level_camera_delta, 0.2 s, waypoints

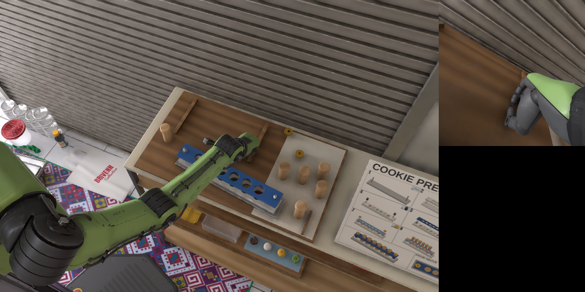R 33 1205 706, 0 100 0, 60 0 80, 3, tips 17 33 106, 19 59 108, 7 43 67, -10 41 60. Base. Camera 1210, -4 85 52, 100 4 0

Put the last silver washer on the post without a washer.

R500495500500500500497t501502499i501497499m500500500r500500500 B500500500
